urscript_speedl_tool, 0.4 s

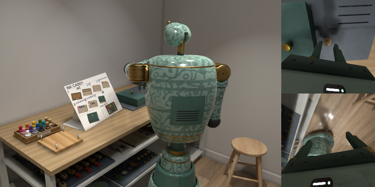R 413 882 1740, 0 100 0, 99 0 11, 110. L 24 640 2007, -12 98 16, 81 0 58, 36. Base. Camera 1573, 1 32 95, 100 -2 0

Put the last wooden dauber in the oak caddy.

speedl(in_tool([0.000, 0.000, 0.000, 0.00, 0.00, 0.00]), a=5) # right
rq_move(0) # right
speedl(in_tool([-0.001, 0.000, 0.005, 0.00, 0.00, 0.00]), a=5) # left
rq_move(171) # left
set_base([0.000, 0.000, 0.000])
